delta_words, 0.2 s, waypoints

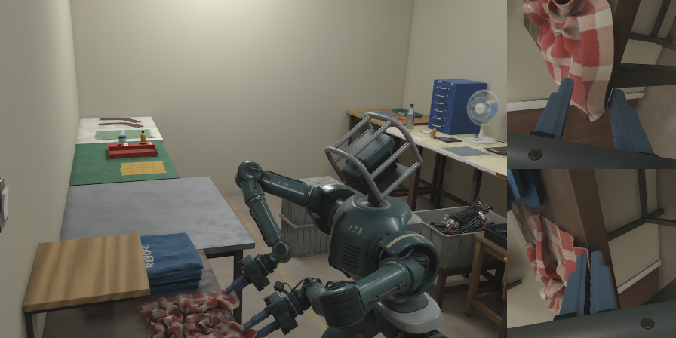R -57 828 1366, -79 55 -27, 52 84 16, 2. L 13 823 1152, -85 46 -26, 44 89 13, 36. Base. Camera 1639, 1 29 96, 100 -2 0

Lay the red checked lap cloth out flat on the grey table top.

R right 0 tipaway 0 close 2 L right 4 down 2 close 5 B500500500
